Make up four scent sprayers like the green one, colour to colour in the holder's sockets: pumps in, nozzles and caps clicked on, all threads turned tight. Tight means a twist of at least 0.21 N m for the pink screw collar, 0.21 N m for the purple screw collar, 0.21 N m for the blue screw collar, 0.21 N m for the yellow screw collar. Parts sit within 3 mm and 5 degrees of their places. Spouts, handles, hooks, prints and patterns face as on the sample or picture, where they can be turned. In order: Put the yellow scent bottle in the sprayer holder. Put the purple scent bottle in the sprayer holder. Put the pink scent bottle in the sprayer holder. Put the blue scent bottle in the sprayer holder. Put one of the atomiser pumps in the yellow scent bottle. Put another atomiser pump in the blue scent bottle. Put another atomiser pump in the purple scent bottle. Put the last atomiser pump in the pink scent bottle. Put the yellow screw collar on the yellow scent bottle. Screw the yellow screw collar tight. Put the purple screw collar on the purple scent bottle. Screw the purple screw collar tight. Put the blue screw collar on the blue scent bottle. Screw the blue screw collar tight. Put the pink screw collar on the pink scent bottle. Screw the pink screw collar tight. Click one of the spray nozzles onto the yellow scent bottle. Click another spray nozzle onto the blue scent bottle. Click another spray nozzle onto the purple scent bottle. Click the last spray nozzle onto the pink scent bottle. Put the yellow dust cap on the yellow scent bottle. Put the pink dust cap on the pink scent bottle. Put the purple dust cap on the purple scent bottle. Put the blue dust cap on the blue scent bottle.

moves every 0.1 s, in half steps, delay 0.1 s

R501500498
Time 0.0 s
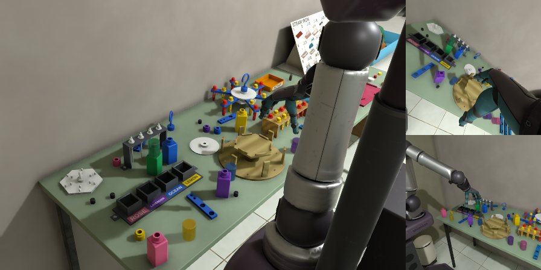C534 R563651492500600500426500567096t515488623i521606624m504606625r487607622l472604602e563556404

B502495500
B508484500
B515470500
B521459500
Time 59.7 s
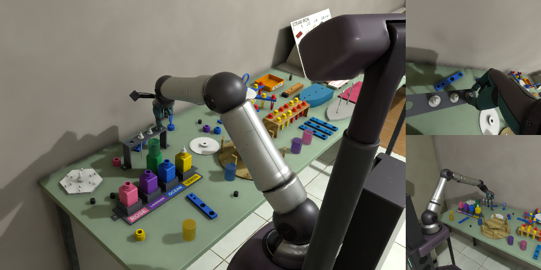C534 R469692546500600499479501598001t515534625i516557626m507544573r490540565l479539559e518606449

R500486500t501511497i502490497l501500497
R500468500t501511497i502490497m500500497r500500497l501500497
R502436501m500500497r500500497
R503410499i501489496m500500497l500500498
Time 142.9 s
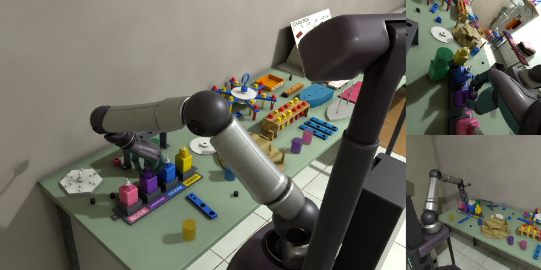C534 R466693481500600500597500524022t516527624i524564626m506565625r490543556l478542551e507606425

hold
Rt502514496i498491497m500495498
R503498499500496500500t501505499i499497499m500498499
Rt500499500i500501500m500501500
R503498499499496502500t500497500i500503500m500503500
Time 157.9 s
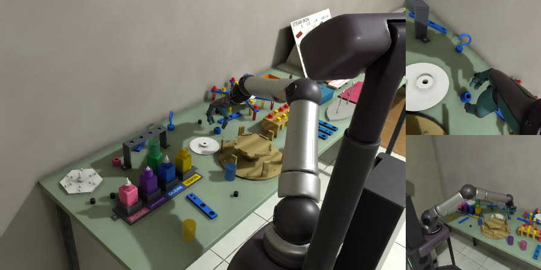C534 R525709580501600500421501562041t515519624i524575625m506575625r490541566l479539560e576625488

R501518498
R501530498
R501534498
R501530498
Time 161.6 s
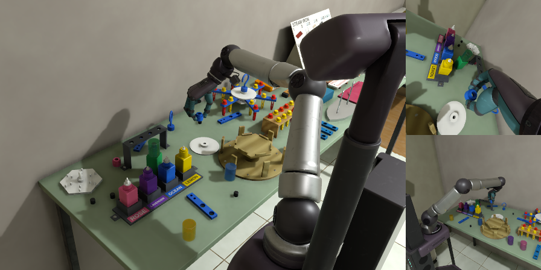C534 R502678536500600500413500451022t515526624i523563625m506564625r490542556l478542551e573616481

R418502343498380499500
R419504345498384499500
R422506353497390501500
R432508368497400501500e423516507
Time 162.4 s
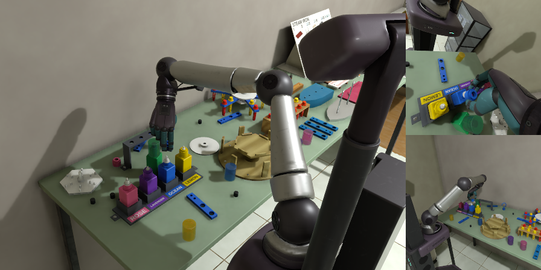C534 R480681496501600500500500400022t515526624i523563625m506564625r490542556l478542551e553619483

hold
hold
hold
hold
hold
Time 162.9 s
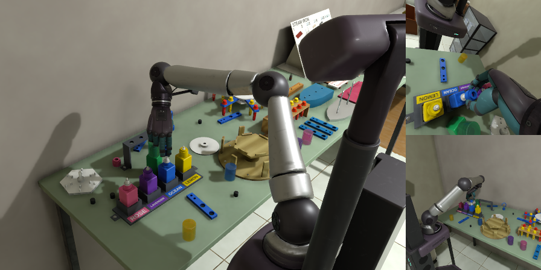C534 R479683495501600500504500400022t515526624i523563625m506564625r490543556l478542551e552619483

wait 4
R503500499
hold
hold
R506506500
R509514499
R509526499
R504536500
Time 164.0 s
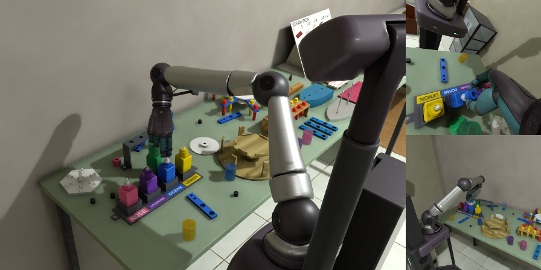C534 R480684495501600500504500400022t515526624i523563625m506564625r490543556l478542551e552620483

R503538499
R503536499
R503526499
R503518499
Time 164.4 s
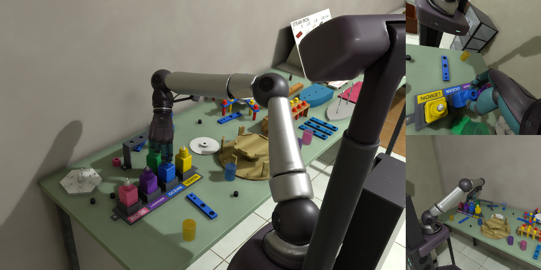C534 R480690495501600500504500400022t515526624i523563625m506563625r490543556l478542551e552621485

hold
Rm500494499
hold
hold
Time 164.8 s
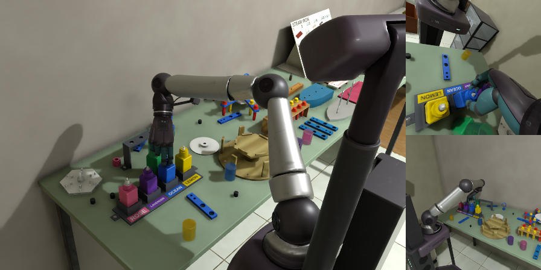C534 R480692495501600500504500400022t514526624i523563625m506564625r490543556l478542551e552622485

hold
R502500501500512500500
R500500500500530500500
R502500501500556500500t502517496m500492497
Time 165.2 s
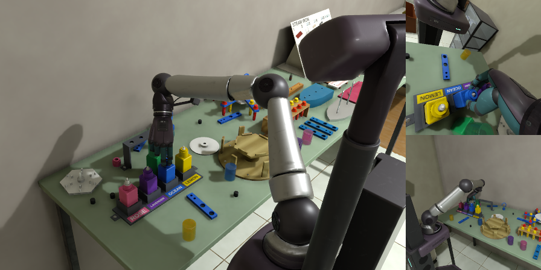C534 R480692495501600500496500400022t513526624i523563625m506564625r490543556l478542551e553622485

R501500498502582501500
R503500499502602501500
R503500499500614500500
R502500501499620502500
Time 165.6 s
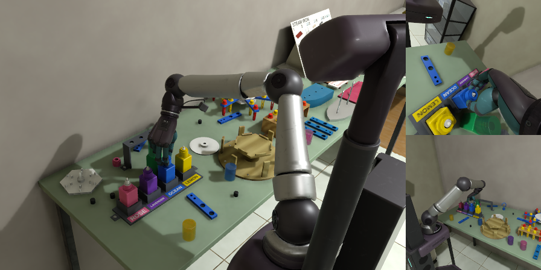C534 R480692495501600500444501417022t513526624i523563625m506564625r490543556l478542551e563614480

R502500501499624502500
R502500501500624500500
R504500502500624500500
R504502502502624501500t504517496
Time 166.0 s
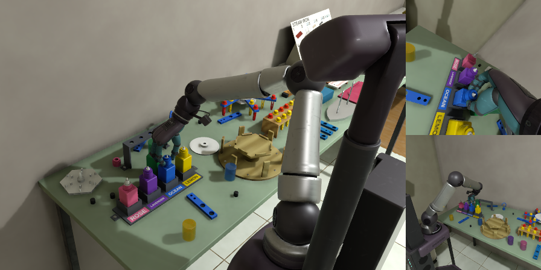C534 R480692495501600499407501463022t513526624i523563625m506564625r490543556l478542551e570601466

R504502500502622501500
R504500500502606501500
R504500500502586501500
R504500500502556501500
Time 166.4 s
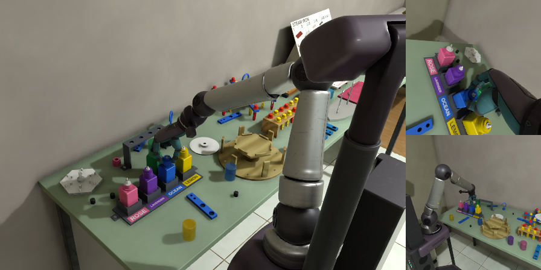C534 R480692495500600500404501527022t514526624i523563625m506564625r490543556l478542551e566591449

hold
hold
hold
hold
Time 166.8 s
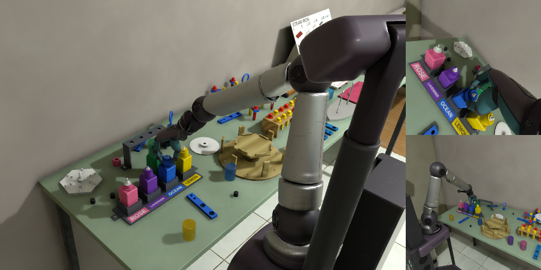C534 R480692495500600500406500535022t514526624i523563625m506564625r490543556l478542551e564589444

hold
R503500499500498500500t502509498i499496499m500496498
R503500499500496500500t501500500i500499500m500499500
Rt500498500i500502500m500502500
R503500499500496500500t500496500i500504500m500504500
R501500498500488500500t500494500i500509500m500509500r500499502l500499501
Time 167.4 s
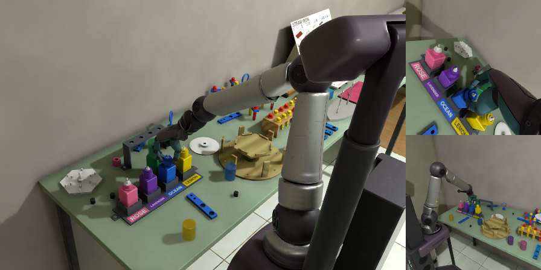C534 R480692495500600500406500534026t514524624i524565625m506565625r490543556l478542551e564589445

R501500498500474500500i500509500m500509500r500500504l501498505
R501500498500446500500t501498500i500506500m500505500r500499505l500498504
R501500498500420500500t501501500i500501500r500497505l501498504
R502498501499400502500r500497504l500499504
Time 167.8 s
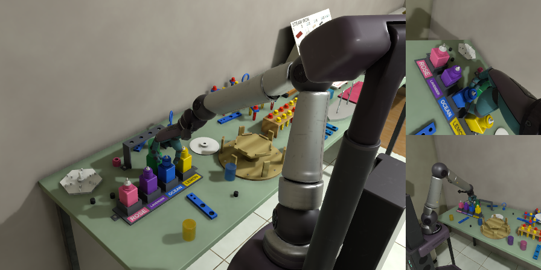C534 R480692495501600500401501516039t515519624i524574625m506574625r490542560l478540555e568593453

R502496501499388502500r500498503
R503498499499382502500r500500502l500501503
R503498499499378502500r500500502l501500502
R503500499500378500500
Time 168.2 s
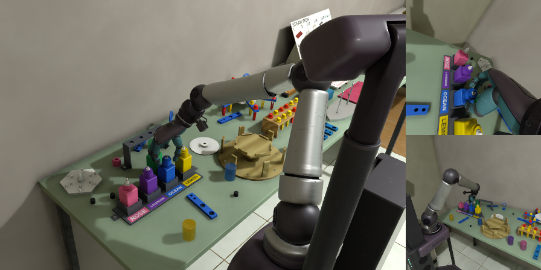C534 R480692495500600500410500456037t515521624i524573625m506574625r490540564l478539558e571605471

R503500499498378499500r500500502
R503500499498378499500
R503500499498382499500
R503498499500396500500
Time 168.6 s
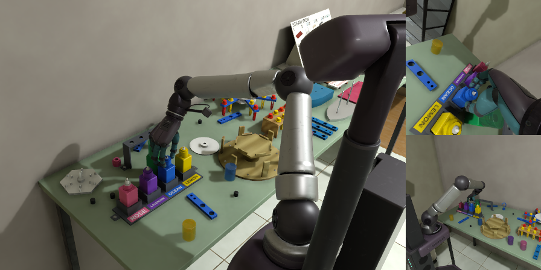C534 R480692495499600500459500409037t515521624i524573625m506574625r490540566l479539559e561617483

R501498498501416498500
R502498496501446498500
hold
hold
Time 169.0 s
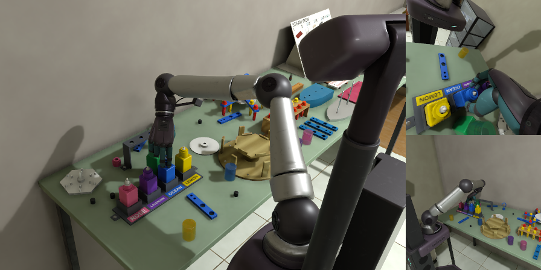C534 R480692495500600500502500400037t515521624i524573625m506574625r490540566l479539559e553622485

hold
hold
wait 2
R499498497500502500500t500505500i500495500m500495500
R497496497500504500500
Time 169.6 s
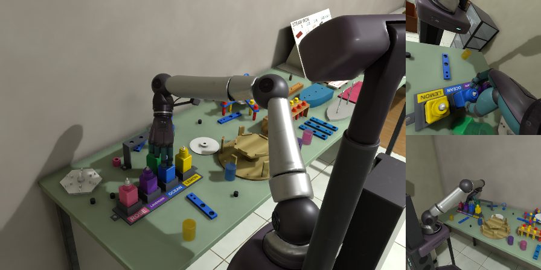C534 R480692495500600500504500400036t515522624i524572626m506573625r490540566l479539559e553622485

Ri500495500m500495500
Rt500504500i500494500m501495500
Rt500504500i500495500m501495500
R501500498500502500500t500499500i500499500m500495500
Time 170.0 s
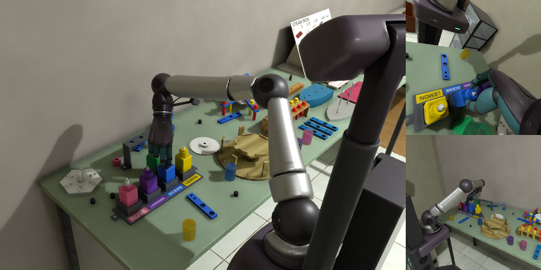C534 R480692495500600500503500400026t515526624i524566626m506567625r490540566l479539559e552622485

R501500498500512500500t500503499i500497499m500499499
R503500499500526500500t501510497i499495498m499497498r500501498l500500499
R503500499500552500500t501515497i499493498m500496498r500500497l500500497
R503498499500578500500t501513497l501500497
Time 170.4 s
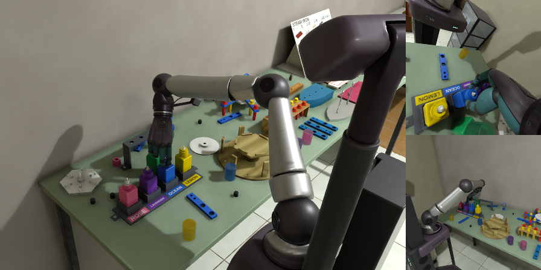C534 R480692495500600500494500400024t515526624i524565625m506565625r490540565l479539559e555621484

R503498499500600500500m500495498r500500497
R501500498500614500500t502512497m500494498r500500497l501501497
R501500498500620500500t503514497i499493498
R501500498502622501500t503516496i499492498m500493498r500500497
